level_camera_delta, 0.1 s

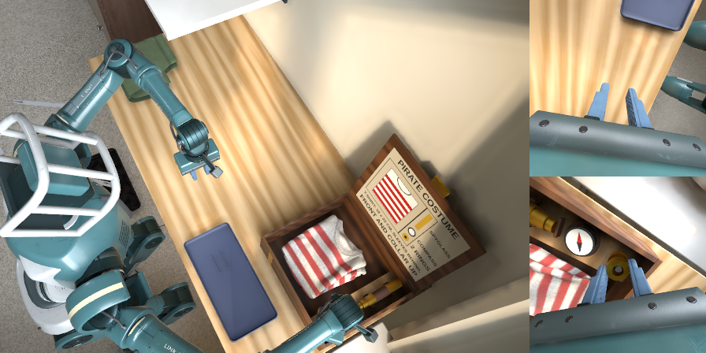R 231 1198 156, 0 100 0, -28 0 -96, 33. L -124 1121 553, 1 100 0, -88 1 -48, 28. Base. Camera 1284, 5 90 44, 100 -5 0

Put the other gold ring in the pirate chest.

R500502500500500500495
